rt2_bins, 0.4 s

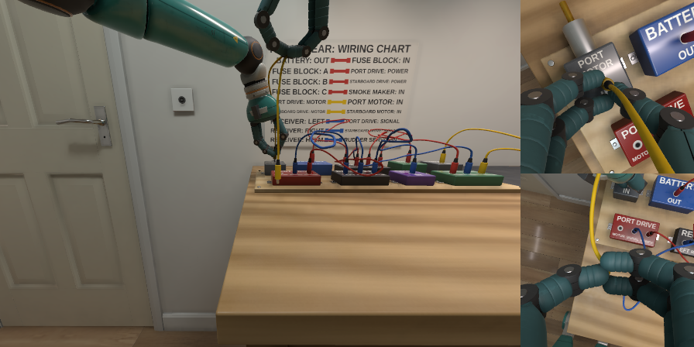R 521 -44 251, 39 14 -91, 27 -96 -3, 0, tips 0 -8 129, 12 3 130, -12 3 130. L 687 -39 80, 24 -29 -93, -47 -87 15, 0, tips 0 9 146, 12 -10 147, -12 -1 144. Base. Head 0 13. Camera 190 0 123, 98 0 -22, 0 -100 0

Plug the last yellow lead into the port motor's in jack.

0 128 128 128 128 128 128 255 128 128 128 128 128 128 128 128 128 128 128 124 128 128 128 255 128 128 128 128 128 128 128 128 128 128 128 128 128 128
